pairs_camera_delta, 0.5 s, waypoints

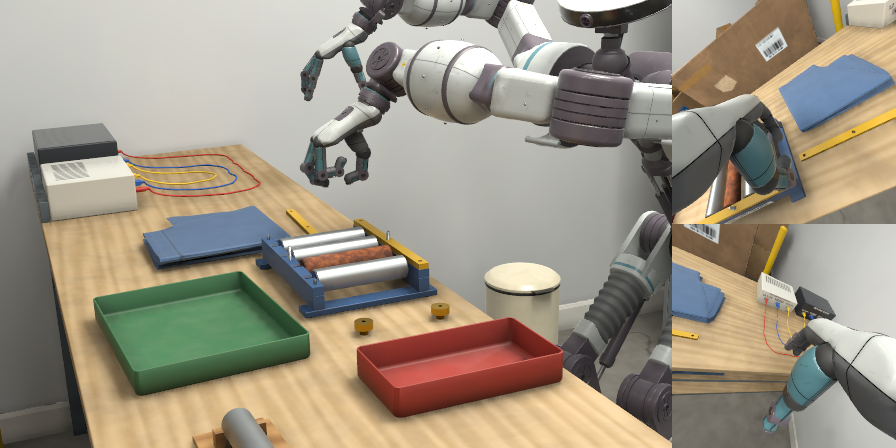R 3 -323 2270, 5 96 28, -99 2 11, 119, tips 21 -14 152, 30 130 154, 6 130 155. L 3 -74 1812, 4 96 28, 93 -13 33, 16, tips 24 -32 133, 25 -84 135, 9 -55 93. Base. Camera 575, -4 -96 -29

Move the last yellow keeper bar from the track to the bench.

R: position x=+0 y=+0 z=+0 rotation rx=+0.1 ry=+0.0 rz=+0.0 thumb thumb_x=+0 thumb_y=+0 thumb_z=+0 | L: position x=+86 y=+55 z=-142 rotation rx=+0.0 ry=+0.1 rz=-0.4 grip=+1 thumb thumb_x=+0 thumb_y=+0 thumb_z=+0 index index_x=+0 index_y=+0 index_z=+0 middle middle_x=+0 middle_y=+0 middle_z=+0 | base forward=+0 left=+0 turn_left=+0.0
